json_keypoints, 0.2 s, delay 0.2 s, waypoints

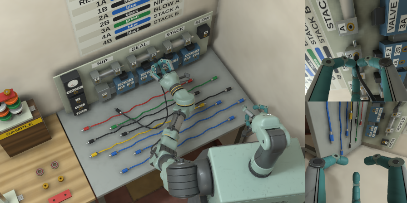R 465 -163 141, 88 24 -42, 47 -23 85, 41, tips 0 -29 132, 25 15 133, -24 14 132. L 713 208 216, 92 38 1, 14 -31 -94, 5, tips 0 11 133, 8 -5 132, -9 -6 134. Base. Camera -391 358 1761, 51 -6 -86, -12 -99 -1
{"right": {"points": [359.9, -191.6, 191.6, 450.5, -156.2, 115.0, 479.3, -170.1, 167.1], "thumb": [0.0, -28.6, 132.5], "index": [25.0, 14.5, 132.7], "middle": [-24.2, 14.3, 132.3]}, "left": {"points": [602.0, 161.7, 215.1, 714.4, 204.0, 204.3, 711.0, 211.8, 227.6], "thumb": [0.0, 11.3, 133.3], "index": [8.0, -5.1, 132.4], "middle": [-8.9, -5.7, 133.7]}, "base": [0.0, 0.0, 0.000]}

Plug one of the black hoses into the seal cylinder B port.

{"right": {"points": [359.9, -191.2, 191.9, 450.6, -155.9, 115.5, 479.3, -169.8, 167.3], "thumb": [0.0, -29.4, 132.4], "index": [25.1, 14.5, 132.6], "middle": [-24.3, 13.6, 132.3]}, "left": {"points": [608.1, 165.7, 215.1, 720.7, 207.5, 205.3, 717.6, 214.6, 226.5], "thumb": [0.0, -4.7, 121.3], "index": [-11.0, 6.8, 115.4], "middle": [11.1, 6.3, 114.7]}, "base": [0.2, 0.3, 0.000]}
